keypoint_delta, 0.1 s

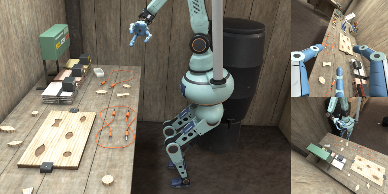R -37 414 1447, -21 32 -92, -98 -8 20, 82, tips 0 -55 146, 40 23 147, -40 23 147. Base. Camera 1529, 2 47 88, 100 -3 0

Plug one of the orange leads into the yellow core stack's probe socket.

R478528520471522512510514507t500509500i490494500m510494500
